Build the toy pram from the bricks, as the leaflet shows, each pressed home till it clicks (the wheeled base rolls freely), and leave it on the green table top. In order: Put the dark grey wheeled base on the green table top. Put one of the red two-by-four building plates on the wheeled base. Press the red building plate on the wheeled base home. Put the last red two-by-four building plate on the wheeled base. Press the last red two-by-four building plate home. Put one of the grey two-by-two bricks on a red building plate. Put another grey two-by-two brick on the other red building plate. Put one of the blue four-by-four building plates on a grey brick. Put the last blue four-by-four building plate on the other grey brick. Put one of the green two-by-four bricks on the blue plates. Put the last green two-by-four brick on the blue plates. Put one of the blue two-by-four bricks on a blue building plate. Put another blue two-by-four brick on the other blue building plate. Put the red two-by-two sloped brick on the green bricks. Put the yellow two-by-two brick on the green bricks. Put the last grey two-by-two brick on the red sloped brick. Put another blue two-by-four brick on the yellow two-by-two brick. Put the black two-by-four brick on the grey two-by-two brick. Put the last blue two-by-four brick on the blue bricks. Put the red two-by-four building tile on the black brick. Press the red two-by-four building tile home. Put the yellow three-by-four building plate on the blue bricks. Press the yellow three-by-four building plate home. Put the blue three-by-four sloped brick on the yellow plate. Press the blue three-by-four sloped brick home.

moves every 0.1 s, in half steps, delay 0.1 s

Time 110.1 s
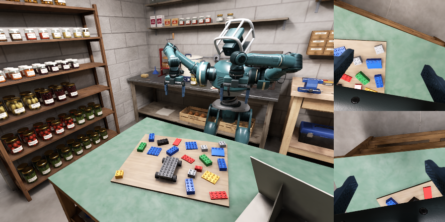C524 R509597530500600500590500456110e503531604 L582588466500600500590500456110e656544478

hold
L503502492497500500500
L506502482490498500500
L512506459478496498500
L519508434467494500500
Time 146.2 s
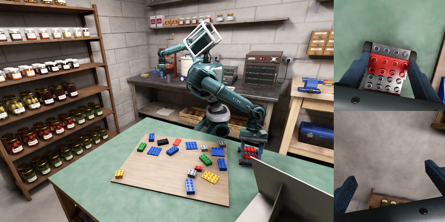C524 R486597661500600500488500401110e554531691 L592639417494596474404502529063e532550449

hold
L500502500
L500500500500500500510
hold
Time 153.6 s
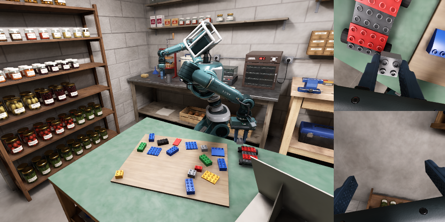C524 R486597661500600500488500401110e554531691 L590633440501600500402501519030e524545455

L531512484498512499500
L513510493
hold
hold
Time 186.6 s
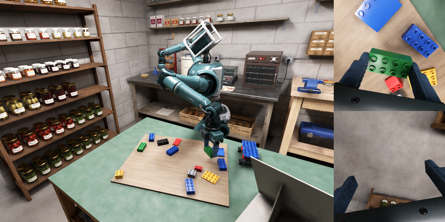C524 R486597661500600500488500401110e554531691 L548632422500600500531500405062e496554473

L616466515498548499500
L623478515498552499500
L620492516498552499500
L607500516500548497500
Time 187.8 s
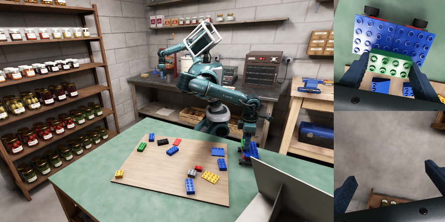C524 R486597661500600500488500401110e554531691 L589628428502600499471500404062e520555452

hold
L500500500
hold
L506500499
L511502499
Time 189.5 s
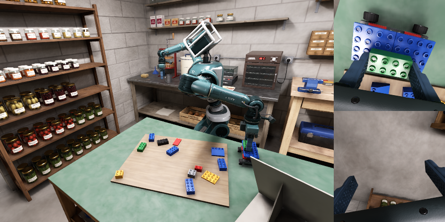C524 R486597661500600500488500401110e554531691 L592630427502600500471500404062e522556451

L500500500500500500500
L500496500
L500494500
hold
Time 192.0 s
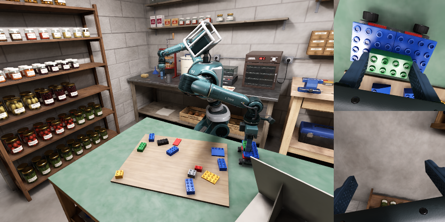C524 R486598662500600499488499401110e554531691 L591631427502600500471501404062e522556450

L500500497
hold
L502498501500500500500
L500496500
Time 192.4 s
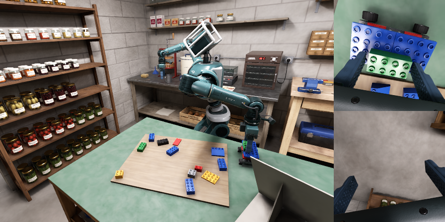C524 R486597661500600500488500401110e554531691 L591631427501600500471501404073e522556450

L500484500
L497468500
L488460503
L469462506
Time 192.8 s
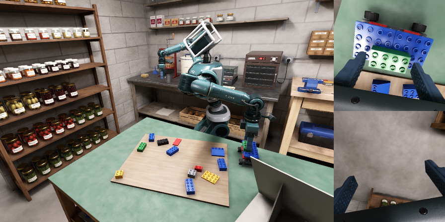C524 R486597661500600500488500401110e554531691 L591626427501600500471501404073e522556451

L440476511
L414490516
L391500521500502500500
L379502524
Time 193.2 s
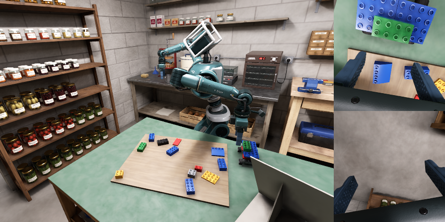C524 R486597661500600500488500401110e554531691 L577622430501600500471500404073e512551459

L373506525502504501500
L372512527
L373516525
L372518524500502500500
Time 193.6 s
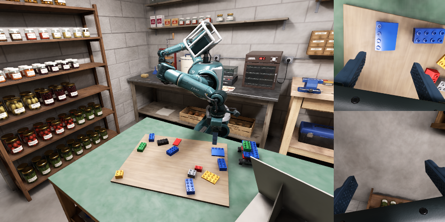C524 R486597661500600500488500401110e554531691 L551624435501600500469500405073e496547477

L372518524
L373518525502502501500
L373518525502502501500
L373520525502504501500
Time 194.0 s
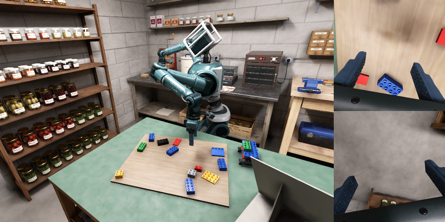C524 R486597661500600500488500401110e554531691 L524628440501600500468500405073e485550497

L373520525
L373518525
L373518525500502500500
L372518524
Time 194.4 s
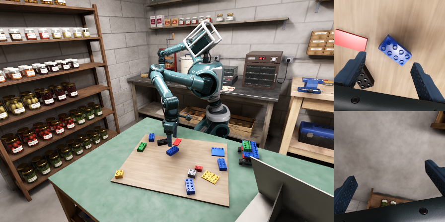C524 R486597661500600500488500401110e554531691 L498632445501600500466500406073e481555513

L372518524499502502500
L375518523499502502500e496520525
L386518522
L401514519500502500500
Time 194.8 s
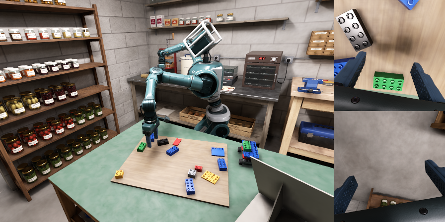C524 R486597661500600500488500401110e554531691 L471636450501600500464500407073e479561522

L429510513
L457506507
L480502502500500503500
hold
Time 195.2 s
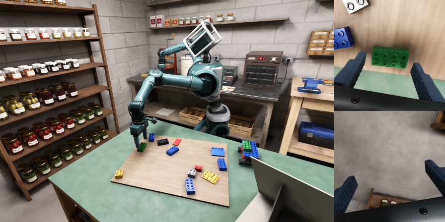C524 R486597661500600500488500401110e554531691 L458638453501600500464500407073e478564522

hold
hold
L501506498500490500500
L502516497500480500500
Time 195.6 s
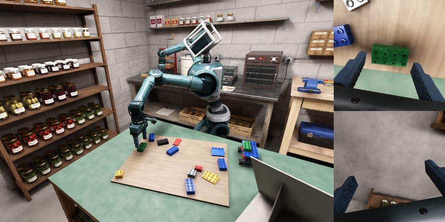C524 R486597661500600500488500401110e554531691 L457638453500600500464500407073e478564522

L501526498500482500500
L501532498500488500500
L500528500
L500520500500500500479
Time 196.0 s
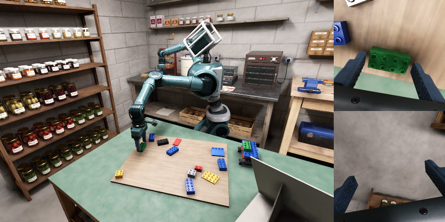C524 R486597661500600500488500401110e554531691 L458644452500600500475500403073e478567522

hold
L500502500500500500500
hold
L500496500500500500490
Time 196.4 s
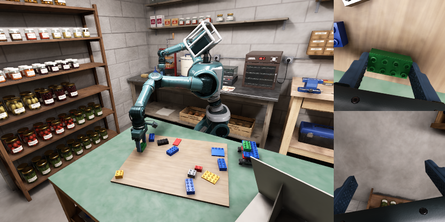C524 R486597661500600500488500401110e554531691 L458645452500600500475500403062e478569521

L501482498500500500490
L503466500
L512454497
L527452495
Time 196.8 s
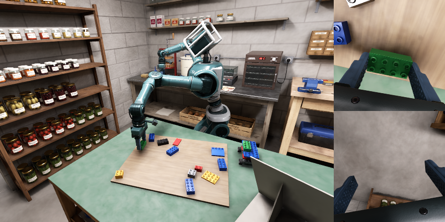C524 R486597661500600500488500401110e554531691 L458641452500600500475500403062e478567522

L554464489
L585478483
L610484477500502500500
L624484475e507468478
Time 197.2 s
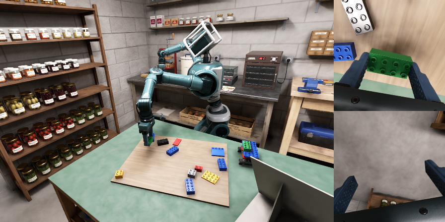C524 R486597661500600500488500401110e554531691 L472634449500600500475500403062e479561522

L629482475e509466466
L632482474e509470456
L631482473e509476446
L631482473498502499500e514476437
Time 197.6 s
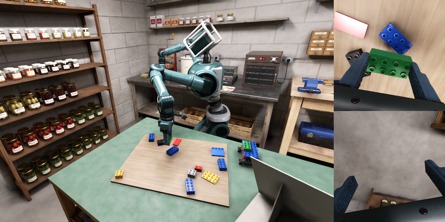C524 R486597661500600500488500401110e554531691 L499630444500600500474500403062e481555516

L631482473e518474428
L631482473e525476420
L631482473
L631484473
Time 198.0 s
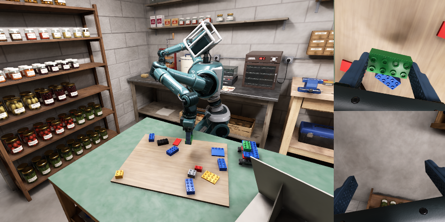C524 R486597661500600500488500401110e554531691 L526626439500600500473500404062e485549501

L631482473498502499500
L631482473
L631484473
L631490473
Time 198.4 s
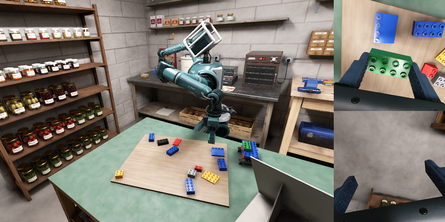C524 R486597661500600500488500401110e554531691 L553622434501600499472499404062e494546480

L631494473498502499500
L629498472
L626500472
L619500474
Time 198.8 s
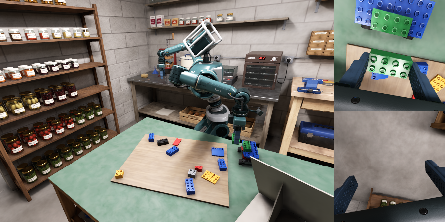C524 R486597661500600500488500401110e554531691 L581621428501600499471500404062e511548461

L596500481
L570502486
L539514493
L517528495
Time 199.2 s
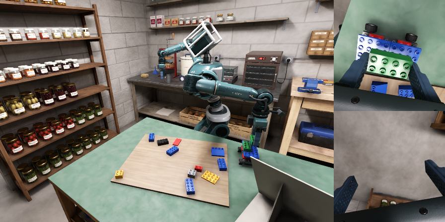C524 R486597661500600500488500401110e554531691 L599621425501600499471500404062e527556449

L504532498
L500526500
L499516502
hold
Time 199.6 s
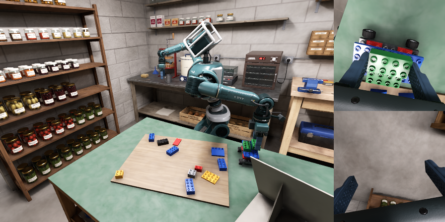C524 R486597661500600500488500401110e554531691 L600627424501600499471500404062e529558447

hold
hold
L497502500501502498500
L494504501
L494506501
